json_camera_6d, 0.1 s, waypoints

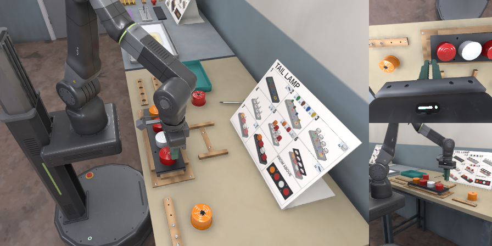R -33 96 839, 0 73 68, -28 -66 70, 8. Base. Camera 760, 0 -73 -69
{"arm": {"position": [-0.033, 0.096, 0.839], "rotation": [-0.960, 0.191, -0.204, -0.279, -0.656, 0.701], "gripper": 0.008}, "base": [0.000, 0.000, 0.000]}

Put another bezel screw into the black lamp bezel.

{"arm": {"position": [-0.029, 0.064, 0.874], "rotation": [-0.874, 0.333, -0.355, -0.486, -0.598, 0.637], "gripper": 0.000}, "base": [0.001, 0.000, 0.000]}
